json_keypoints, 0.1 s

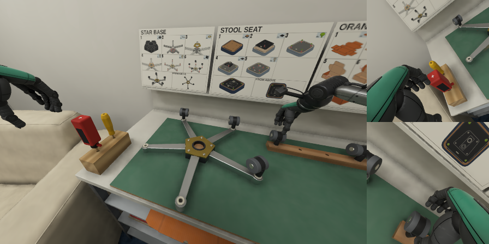R 635 -429 123, -6 3 -100, 95 -32 -6, 64, tips 15 7 124, 21 86 126, 4 86 126, -12 87 121, -28 89 109. L 461 365 283, -1 -1 -100, -98 20 1, 62, tips 15 -8 124, 21 -85 126, 4 -85 125, -12 -86 122, -27 -88 109. Base. Head 0 20. Camera 192 0 433, 84 0 -54, 0 -100 0
{"right": {"points": [641.6, -432.3, 243.1, 595.1, -415.8, 125.9, 674.8, -442.4, 120.7], "thumb": [14.7, 6.8, 124.3], "index": [21.0, 85.9, 125.6], "middle": [4.2, 86.2, 125.7], "ring": [-12.4, 87.1, 121.4], "little": [-27.9, 88.7, 109.3]}, "left": {"points": [462.3, 365.2, 403.2, 421.1, 372.7, 283.5, 501.3, 356.4, 282.9], "thumb": [15.1, -8.2, 124.4], "index": [21.1, -85.3, 125.5], "middle": [3.9, -84.9, 125.3], "ring": [-12.0, -85.5, 121.7], "little": [-27.5, -87.9, 109.1]}, "base": [0.0, 0.0, 0.000], "head": [0.001, 0.352]}

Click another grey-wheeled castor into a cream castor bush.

{"right": {"points": [640.1, -432.7, 226.3, 592.9, -414.5, 109.6, 672.6, -441.0, 103.7], "thumb": [14.7, 6.2, 124.6], "index": [21.0, 86.4, 125.6], "middle": [4.2, 86.9, 125.7], "ring": [-12.4, 87.5, 121.2], "little": [-27.5, 88.7, 109.2]}, "left": {"points": [462.3, 365.0, 403.1, 421.3, 372.5, 283.4, 501.2, 356.2, 282.8], "thumb": [14.6, -7.7, 124.4], "index": [21.1, -85.0, 125.6], "middle": [3.9, -84.8, 125.3], "ring": [-12.0, -85.7, 121.7], "little": [-27.4, -87.2, 109.2]}, "base": [-0.1, 0.0, 0.000]}
